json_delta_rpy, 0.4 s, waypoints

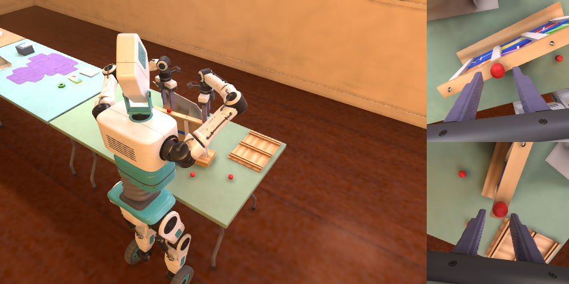R 465 -59 338, 0 0 -100, 95 33 0, 42. L 428 181 348, 0 0 -100, -14 -99 0, 52. Base. Camera -609 -839 1334, 62 42 -66, 57 -82 1

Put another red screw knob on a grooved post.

{"right": {"position": {"x": -7.9, "y": -75.9, "z": 17.5}, "rotation": {"roll": 0.0, "pitch": 0.1, "yaw": 0.1}}, "left": {"position": {"x": -17.8, "y": -36.8, "z": 15.5}, "rotation": {"roll": 0.1, "pitch": 0.0, "yaw": 23.6}}, "base": {"forward": -0.2, "left": -0.1, "turn_left": 0.0}}
